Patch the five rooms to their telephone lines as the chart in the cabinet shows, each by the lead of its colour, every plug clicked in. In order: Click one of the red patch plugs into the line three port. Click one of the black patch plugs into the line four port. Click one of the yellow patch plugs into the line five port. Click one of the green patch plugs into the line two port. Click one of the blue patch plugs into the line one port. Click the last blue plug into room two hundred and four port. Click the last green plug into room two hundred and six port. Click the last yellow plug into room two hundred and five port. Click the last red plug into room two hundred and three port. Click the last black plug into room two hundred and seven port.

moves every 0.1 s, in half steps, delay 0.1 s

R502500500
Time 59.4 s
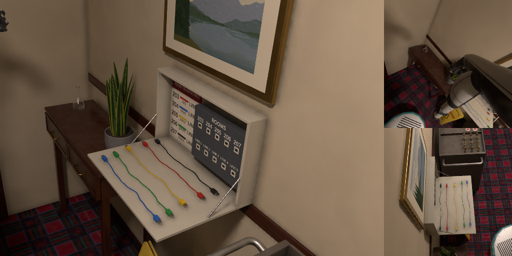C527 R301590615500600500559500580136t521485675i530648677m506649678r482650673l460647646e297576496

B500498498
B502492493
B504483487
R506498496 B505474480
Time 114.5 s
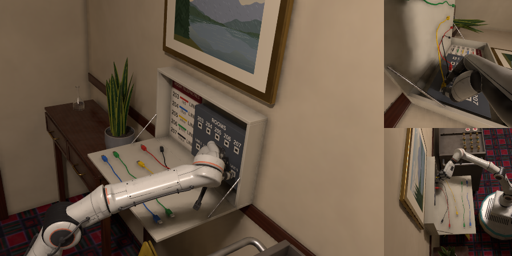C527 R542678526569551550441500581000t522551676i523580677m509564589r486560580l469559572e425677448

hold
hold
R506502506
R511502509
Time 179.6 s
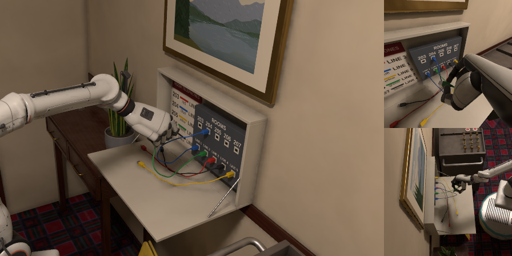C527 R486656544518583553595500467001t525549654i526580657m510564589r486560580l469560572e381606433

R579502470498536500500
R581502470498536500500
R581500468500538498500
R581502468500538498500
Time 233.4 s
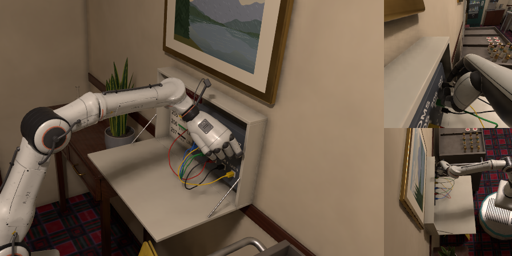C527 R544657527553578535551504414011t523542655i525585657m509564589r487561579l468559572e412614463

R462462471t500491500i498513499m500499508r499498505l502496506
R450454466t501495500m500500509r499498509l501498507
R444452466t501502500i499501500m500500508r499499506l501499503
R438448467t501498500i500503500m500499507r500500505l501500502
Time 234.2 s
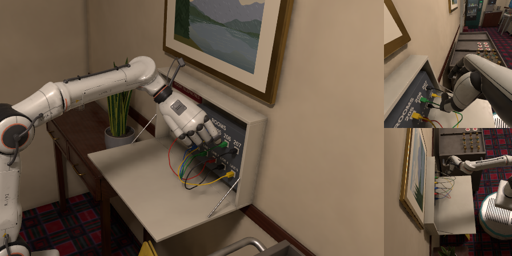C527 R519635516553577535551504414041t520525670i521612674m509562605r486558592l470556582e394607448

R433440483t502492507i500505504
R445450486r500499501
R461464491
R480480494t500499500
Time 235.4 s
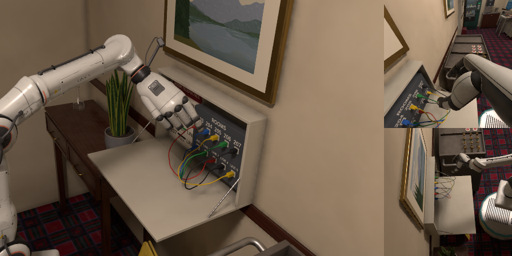C527 R507624513552578535551504414052t522516677i521617678m509562605r486557594l469556584e388606443

hold
hold
hold
hold
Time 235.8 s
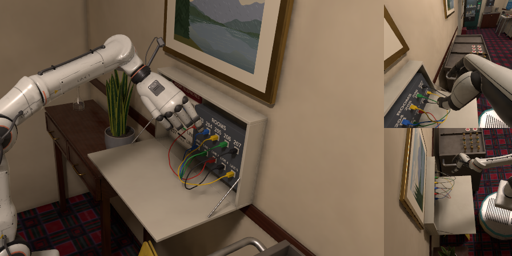C527 R507624513552578535551504414052t522516677i521617678m509562605r486557594l469556584e388606443

done
